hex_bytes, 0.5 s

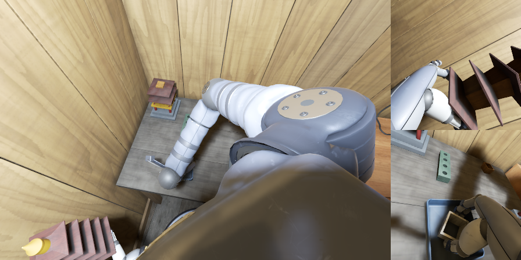R -65 776 276, -12 99 9, 56 0 83, 43, tips 15 16 124, 23 73 125, 7 73 125, -10 43 56, -22 42 51. L -283 579 -20, -78 -16 61, 62 -7 78, 96, tips 13 6 124, 21 -78 125, 5 -153 102, -17 -145 97, -38 -123 85. Base. Head -44 59. Camera 803, 0 86 51, 100 0 0

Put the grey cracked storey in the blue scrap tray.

80080080080080080081C7F272781880888980D801875816800800800800800800800800800800800800010800800800800800800800800800800800800800800800800800800800800
